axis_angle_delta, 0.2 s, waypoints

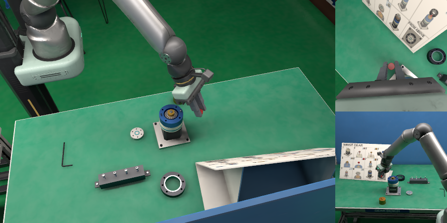R 504 -458 131, 33 -31 -89, -69 -72 0, 19. Camera 291 -962 827, 13 60 -79, 97 -23 -2

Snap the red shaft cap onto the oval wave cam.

position: -7.5 1.6 3.8; rotation: 0.11 0.37 0.92 1.3; gripper: 0.0
